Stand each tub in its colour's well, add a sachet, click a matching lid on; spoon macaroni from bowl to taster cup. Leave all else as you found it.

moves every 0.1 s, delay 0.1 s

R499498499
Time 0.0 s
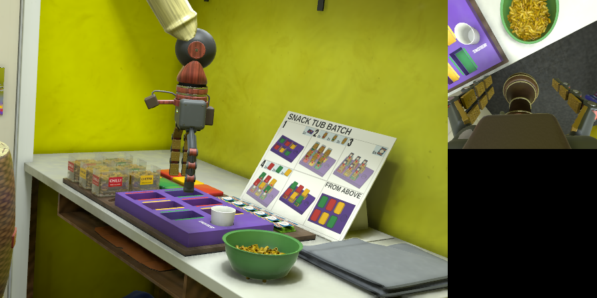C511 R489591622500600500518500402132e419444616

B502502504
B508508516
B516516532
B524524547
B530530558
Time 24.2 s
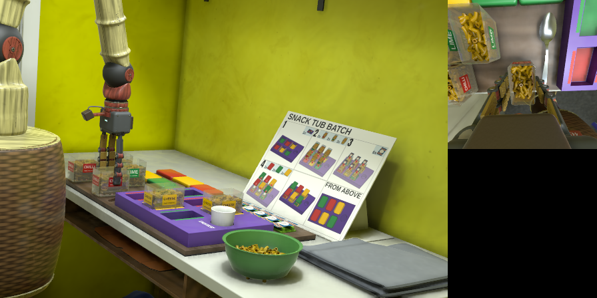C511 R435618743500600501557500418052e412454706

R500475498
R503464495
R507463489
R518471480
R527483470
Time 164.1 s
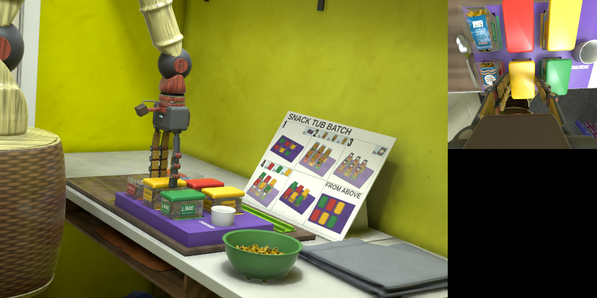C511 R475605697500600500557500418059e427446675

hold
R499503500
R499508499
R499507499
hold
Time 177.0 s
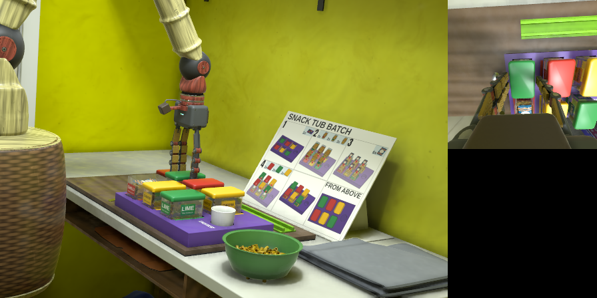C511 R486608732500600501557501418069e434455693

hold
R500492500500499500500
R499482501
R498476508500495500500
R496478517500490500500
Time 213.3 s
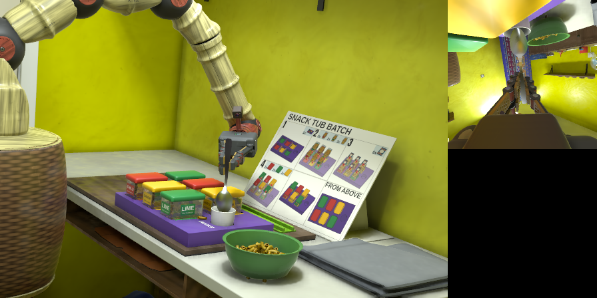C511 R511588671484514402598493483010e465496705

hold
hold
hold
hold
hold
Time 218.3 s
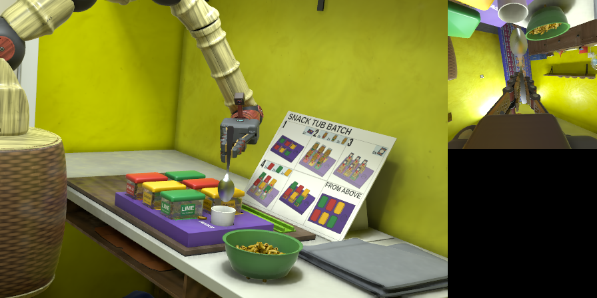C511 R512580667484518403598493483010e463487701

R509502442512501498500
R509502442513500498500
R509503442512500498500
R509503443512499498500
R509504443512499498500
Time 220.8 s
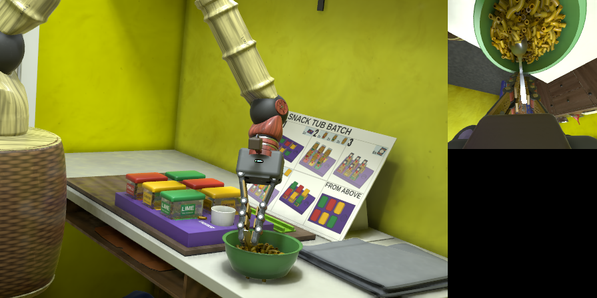C511 R524611606491585447597496478010e465469647

R499503504511500498500
R499502503512500498500
R499500501513500498500
R499499498515500497500
R498498496516500497500
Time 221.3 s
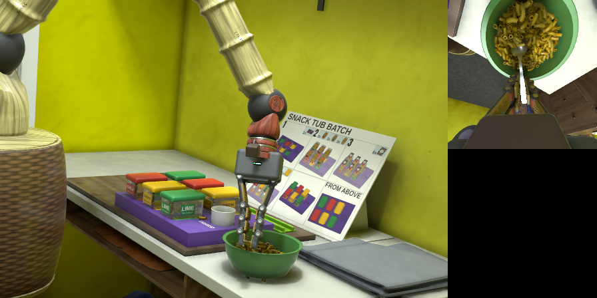C511 R524613608494593465597497477010e462466641

R497497493517500497500
R497496492518500497500
R497495491518500497500
R497494490518500496500
R497493490517500496500
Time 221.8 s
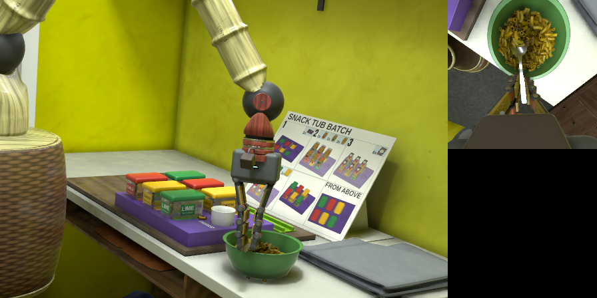C511 R523613605499600493597499476010e459463629

R497494491515500497500
R498495495510500498500
hold
hold
hold
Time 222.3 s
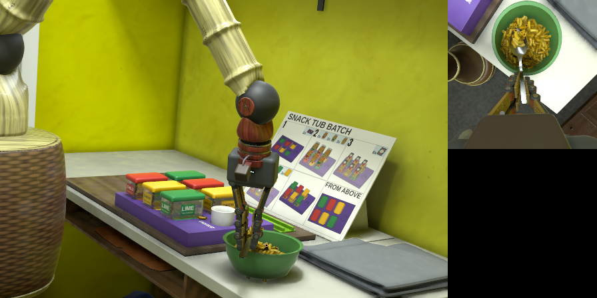C511 R523611601504599514597499476010e456464619

hold
hold
R498498500
hold
R498498501
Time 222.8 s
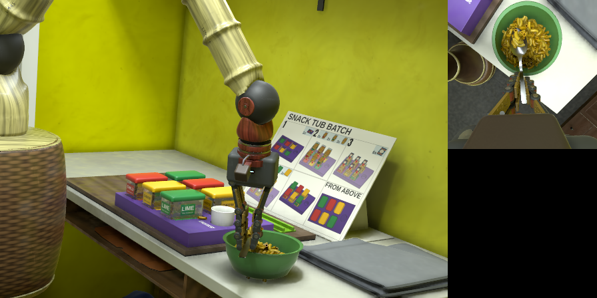C511 R523611602504599514597499476010e456464619

hold
hold
hold
R494497511
R489496522
R486495531499500500500
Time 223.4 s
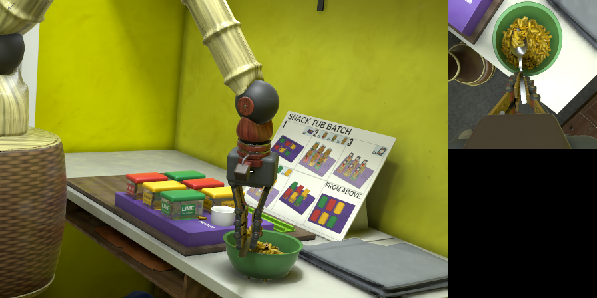C511 R522611603504599514597500476010e456463620

R485494533
R485494533500500501500
R485495533
R485495533
R484495533
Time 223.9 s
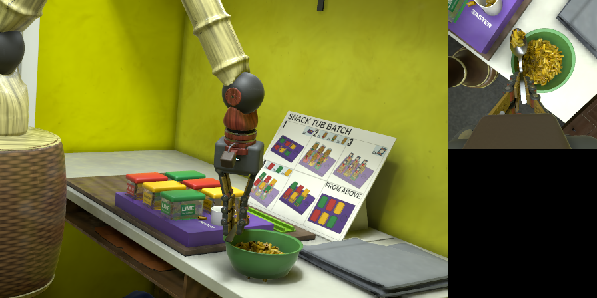C511 R516609619503599513597500476010e452457629

R485494533500500500500
R484494533
R485494533499500501500
R486493530497500501500
R491489522491500502500
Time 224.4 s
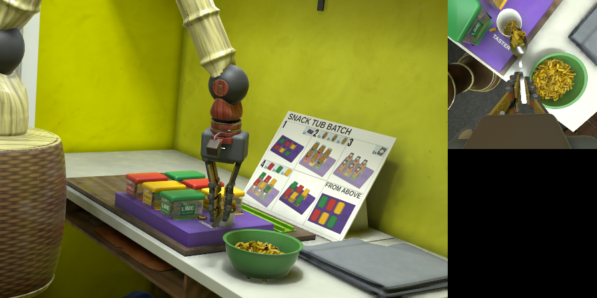C511 R508607636503599512597500476010e448452639

R496484513485500503500
R500481508481500504500
R500482506480500504500
R501482507480500503500
R501483508480500503500
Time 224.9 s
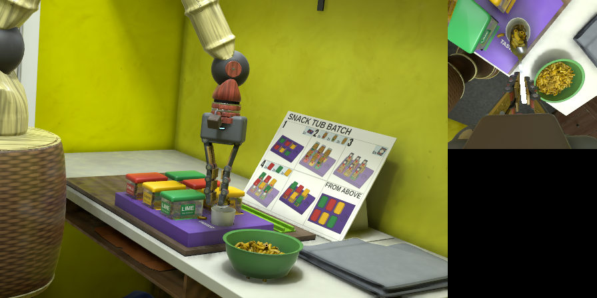C511 R506601643498599487597499476010e445448652

R501485509480500503500
R501486510480500503500
R502487511480500503500
R502488512479500504500
R501490513479500504500
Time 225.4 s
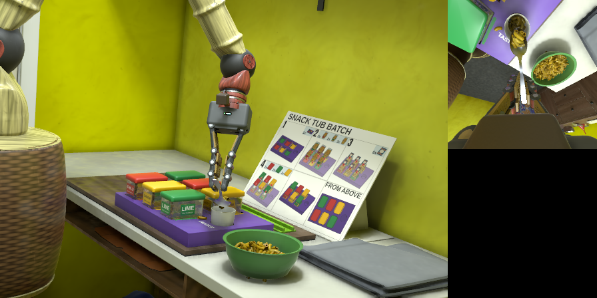C511 R507594648493589454597496477010e447451667

R501491514480500503500
R501492515480500503500
R501492515480500504500
R501494516480500504500
R502495517480500504500
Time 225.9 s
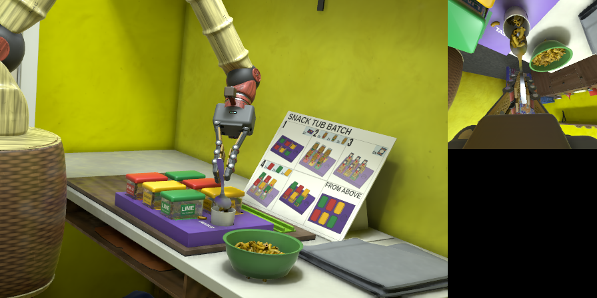C511 R509590656488567426598495479010e455462682

R502496517480500504500
R502496517480500504500
R502498517480500503500
R502499517480500503500
R501500517480500504500
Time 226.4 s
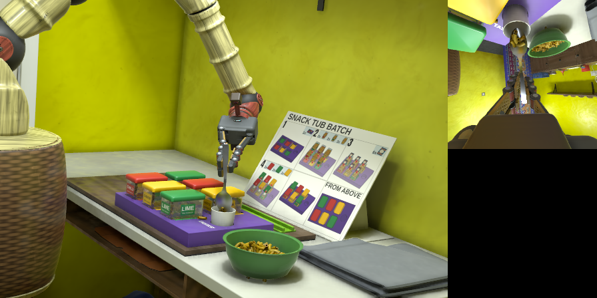C511 R511588665484537409598494481010e462480697

R502501515483500504500
R500501508489500502500
hold
hold
R499498498
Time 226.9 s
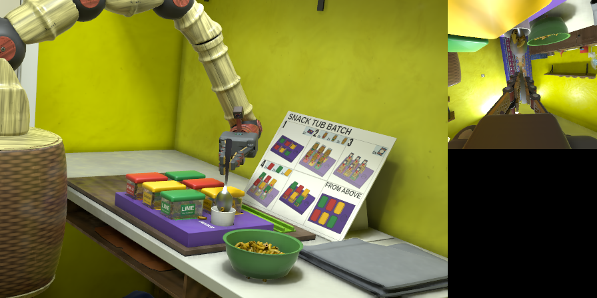C511 R511589671483514402598493482010e466496705

hold
hold
hold
hold
R500499498
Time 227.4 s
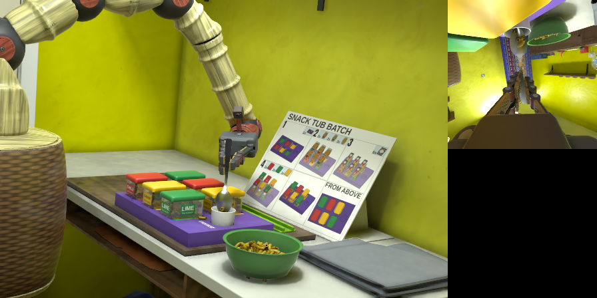C511 R511589671483514402598493482010e466496705

hold
hold
hold
hold
hold
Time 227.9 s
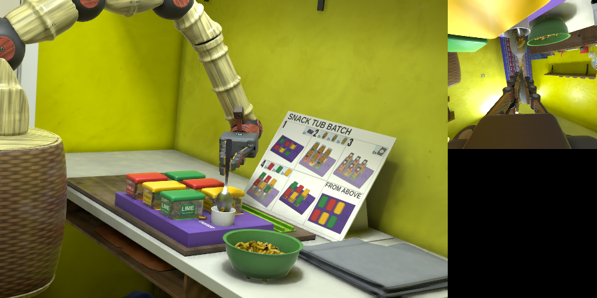C511 R512589671483514402598493482010e466496705

hold
hold
hold
hold
hold
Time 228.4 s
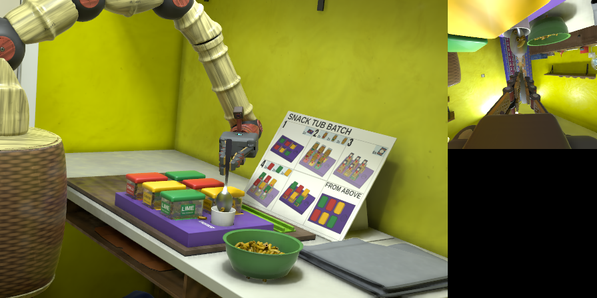C511 R512589671483514402598493482010e466496705

hold
hold
hold
hold
hold
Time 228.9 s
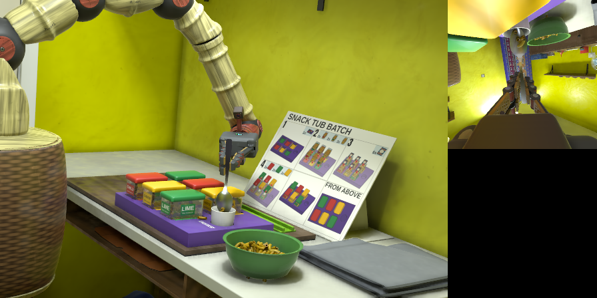C511 R512589671483514402598493482010e466496705

hold
hold
hold
hold
hold
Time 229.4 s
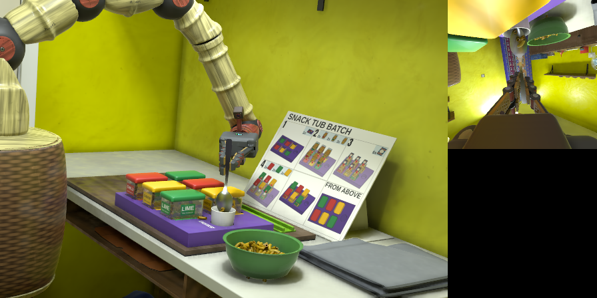C511 R512589671483514402598493482010e466496705

hold
hold
hold
hold
hold
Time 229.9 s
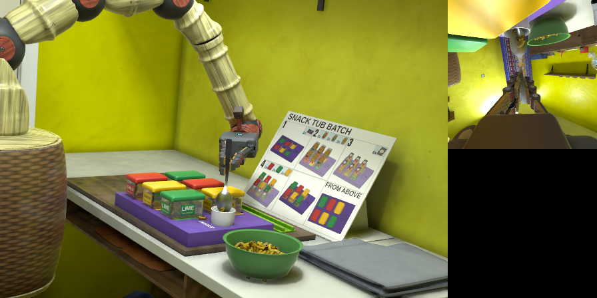C511 R512589671483514402598493482010e466496705

hold
hold
hold
hold
hold
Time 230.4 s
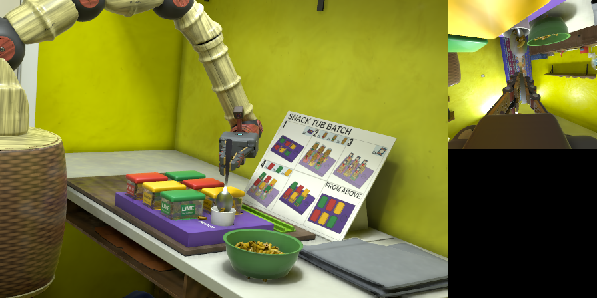C511 R512589671483514402598493482010e466496705

hold
hold
hold
hold
hold
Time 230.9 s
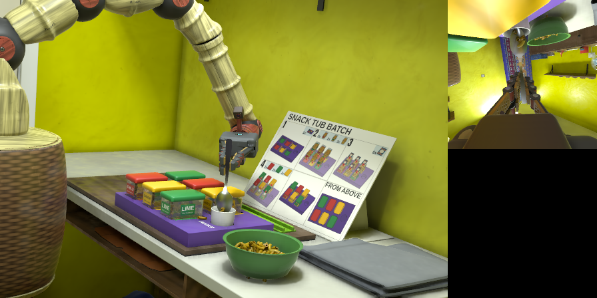C511 R512589671483514402598493482010e466496705

hold
hold
hold
hold
hold
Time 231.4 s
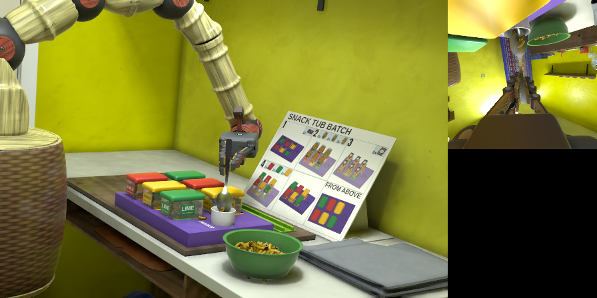C511 R512589671483514402598493482010e466496705

hold
hold
hold
hold
hold
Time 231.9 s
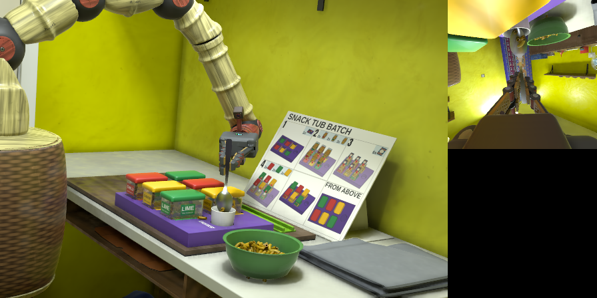C511 R512589671483514402598493482010e466496705

hold
hold
hold
hold
hold
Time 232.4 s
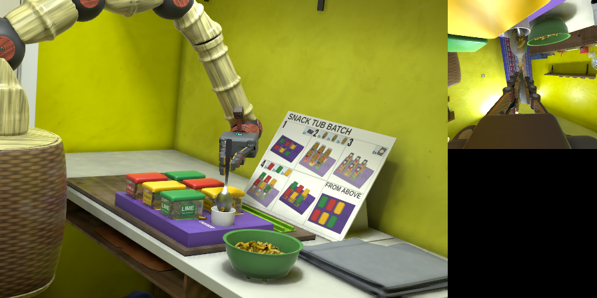C511 R512589671483514402598493482010e466496705

hold
hold
hold
hold
hold
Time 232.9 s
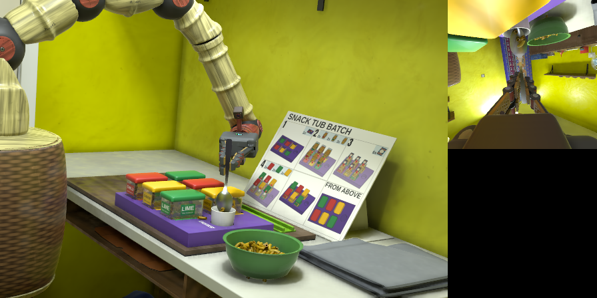C511 R512589671483514402598493482010e466496705

hold
hold
hold
hold
hold
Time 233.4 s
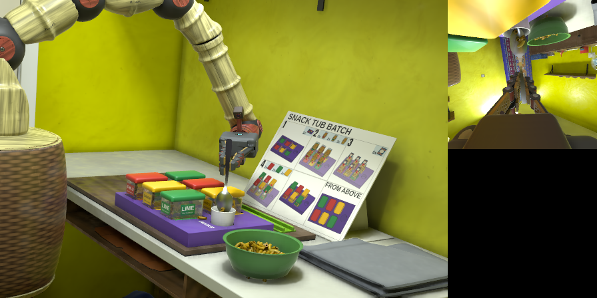C511 R512589671483514402598493482010e466496705

hold
hold
hold
hold
hold
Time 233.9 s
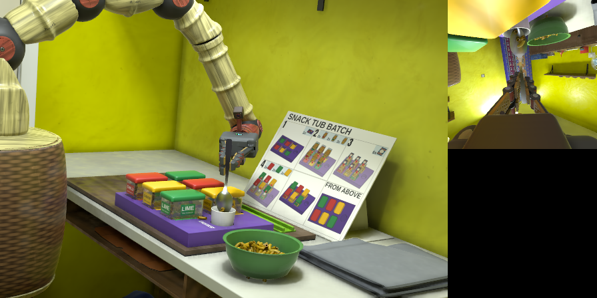C511 R512589671483514402598493482010e466496705

hold
hold
hold
hold
hold
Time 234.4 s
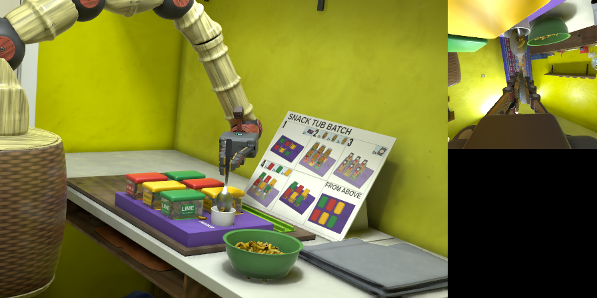C511 R512589671483514402598493482010e466496705

hold
hold
hold
hold
hold
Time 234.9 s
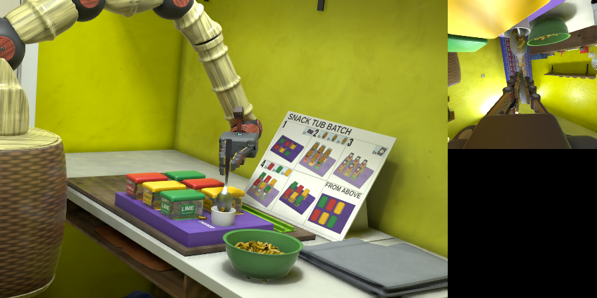C511 R512589671483514402598493482010e466496705

hold
hold
hold
hold
hold
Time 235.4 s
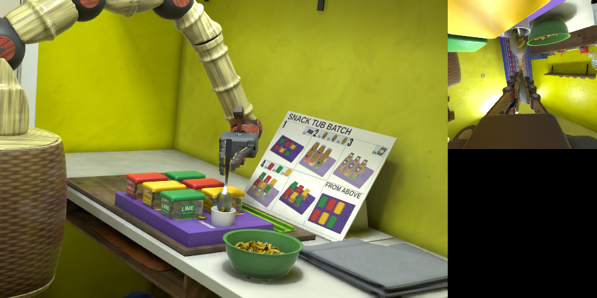C511 R512589671483514402598493482010e466496705

hold
hold
hold
hold
hold
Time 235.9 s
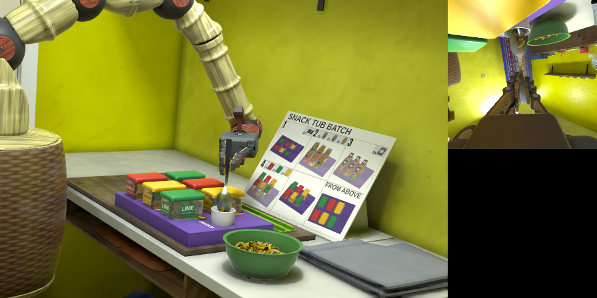C511 R512589671483514402598493482010e466496705

hold
hold
hold
hold
hold
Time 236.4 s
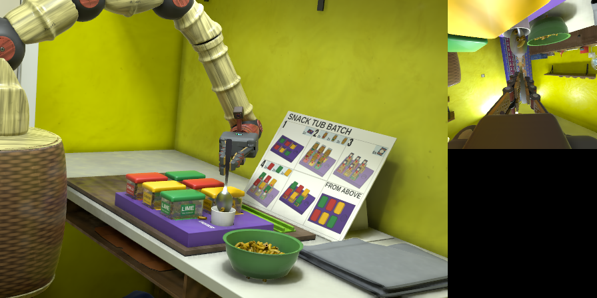C511 R512589671483514402598493482010e466496705

hold
hold
hold
hold
hold
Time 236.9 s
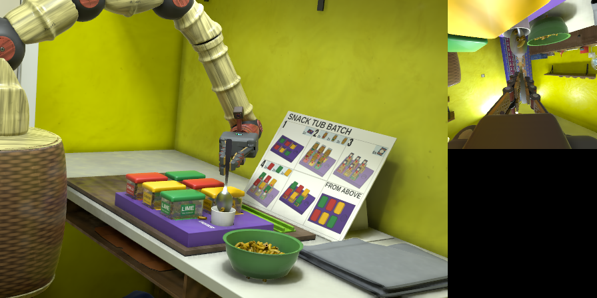C511 R512589671483514402598493482010e466496705

hold
hold
hold
hold
hold
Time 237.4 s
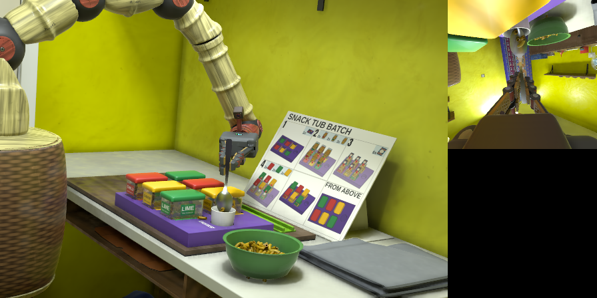C511 R512589671483514402598493482010e466496705

R499498499
R499493499
R499487499
R499483500
R499483499
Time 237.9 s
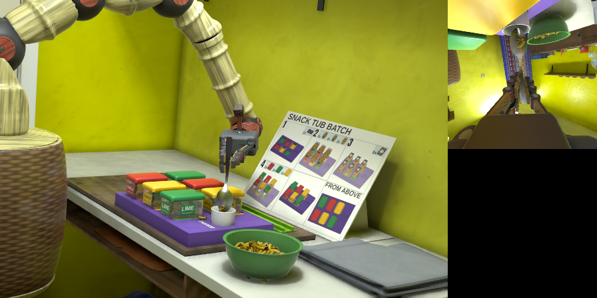C511 R512587671483514402598493482010e466494705

R499484499
R500485499
R499490499
hold
R499498499499500500500
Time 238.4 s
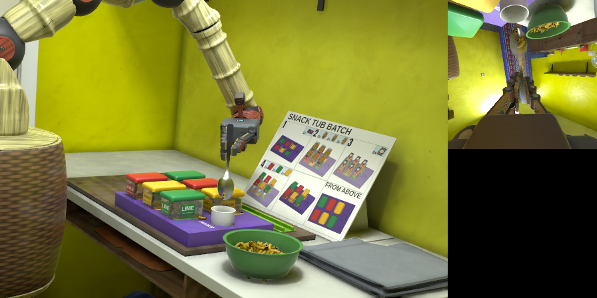C511 R512580671483515403598493482010e464489704

hold
hold
hold
hold
hold
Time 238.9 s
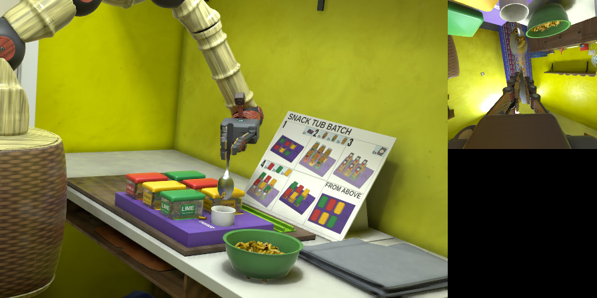C511 R512580671483514402598493482010e464489704

hold
hold
hold
hold
hold
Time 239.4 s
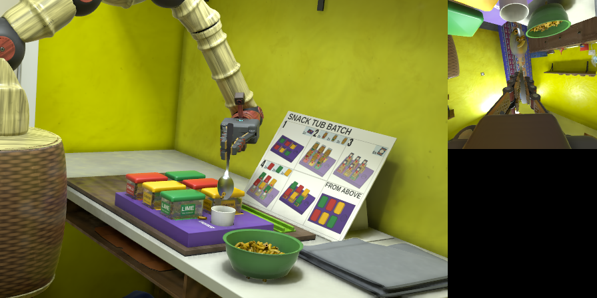C511 R512580671483514402598493482010e464489704

hold
hold
hold
hold
hold
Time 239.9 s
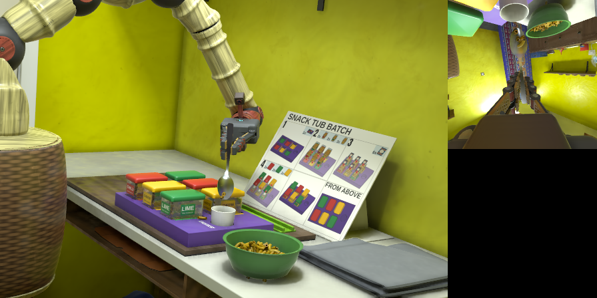C511 R512580671483514402598493482010e464489704

hold
hold
hold
hold
hold
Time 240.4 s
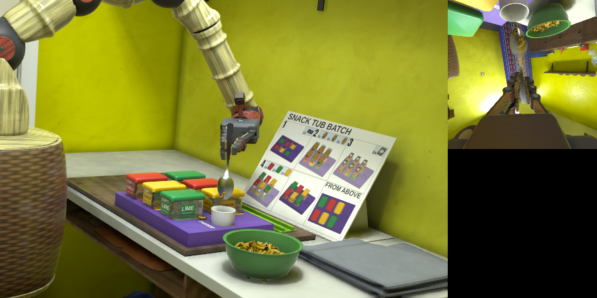C511 R512580671483514402598493482010e464489704

hold
hold
hold
hold
hold
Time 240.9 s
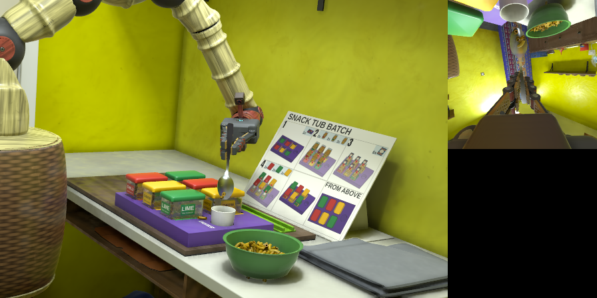C511 R512580671483514402598493482010e464489704

hold
hold
hold
hold
hold
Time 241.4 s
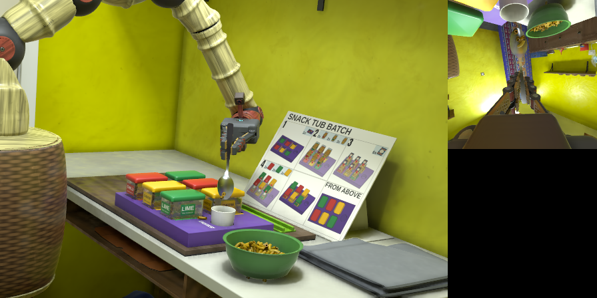C511 R512580671483514402598493482010e464489704

hold
hold
hold
hold
hold
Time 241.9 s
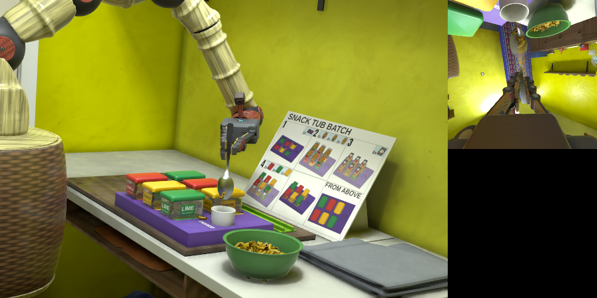C511 R512580671483514402598493482010e464489704

hold
hold
hold
hold
hold
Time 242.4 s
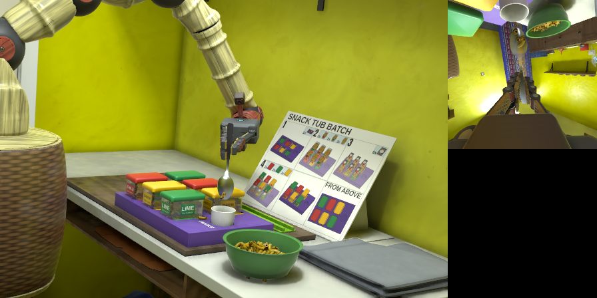C511 R512580671483514402598493482010e464489704

hold
hold
hold
hold
hold
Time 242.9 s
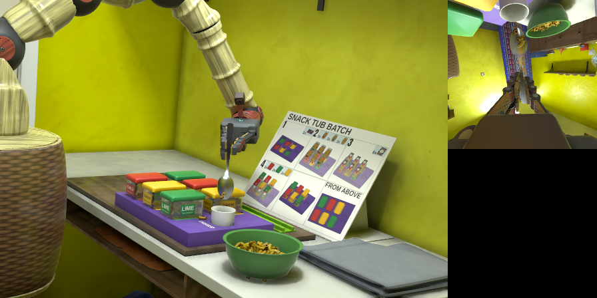C511 R512580671483514402598493482010e464489704

hold
hold
hold
hold
hold
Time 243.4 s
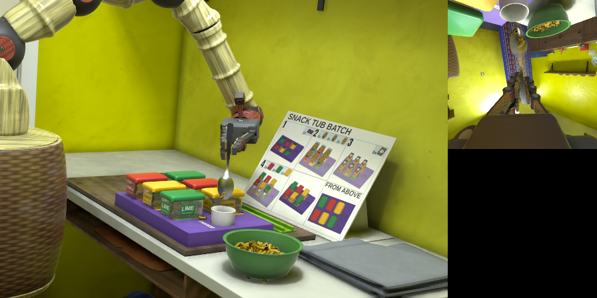C511 R512580671483514402598493482010e464489704

hold
hold
hold
hold
hold
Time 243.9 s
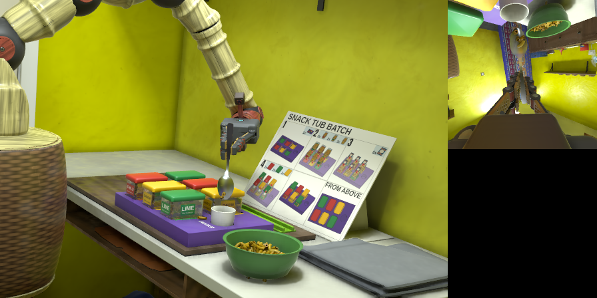C511 R512580671483514402598493482010e464489704

hold
hold
hold
hold
hold
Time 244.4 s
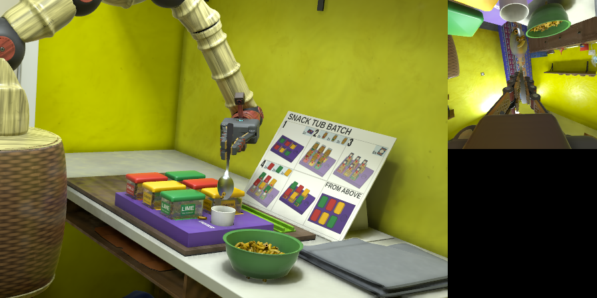C511 R512580671483514402598493482010e464489704

hold
hold
R502499482507500499500
R505500463514500498500
R507500448519500497500
